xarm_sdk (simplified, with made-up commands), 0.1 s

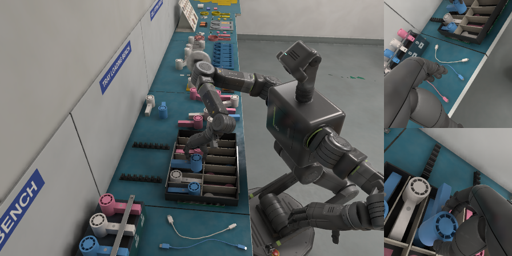R 471 -45 895, 1 3 -100, 85 -52 -1, 42, tips 15 17 124, 24 75 125, 6 75 125, -10 42 56, -22 41 52. L 277 441 1030, 0 0 -100, -62 78 0, 96, tips 15 12 123, 21 -106 124, 4 -106 125, -13 -107 122, -28 -104 102. Base. Camera 727 725 1736, -23 -74 -64, -96 29 0
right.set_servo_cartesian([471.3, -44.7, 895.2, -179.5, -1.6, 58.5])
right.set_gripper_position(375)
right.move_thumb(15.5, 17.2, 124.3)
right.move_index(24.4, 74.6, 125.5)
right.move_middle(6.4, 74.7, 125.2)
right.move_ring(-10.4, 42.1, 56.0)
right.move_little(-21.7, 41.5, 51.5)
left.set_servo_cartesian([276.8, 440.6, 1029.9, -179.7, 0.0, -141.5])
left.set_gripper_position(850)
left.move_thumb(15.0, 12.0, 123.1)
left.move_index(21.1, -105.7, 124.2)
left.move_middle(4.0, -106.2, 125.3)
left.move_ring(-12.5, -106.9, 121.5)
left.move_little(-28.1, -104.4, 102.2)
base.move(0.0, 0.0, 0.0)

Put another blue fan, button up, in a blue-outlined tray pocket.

right.set_servo_cartesian([470.2, -43.9, 882.1, -178.5, -0.5, 58.4])
right.set_gripper_position(246)
right.move_thumb(17.9, 43.3, 118.3)
right.move_index(21.9, 60.2, 122.4)
right.move_middle(6.1, 61.4, 121.1)
right.move_ring(-10.2, 42.1, 56.2)
right.move_little(-21.0, 41.0, 52.0)
left.set_servo_cartesian([276.7, 440.6, 1029.9, -179.7, 0.0, -141.5])
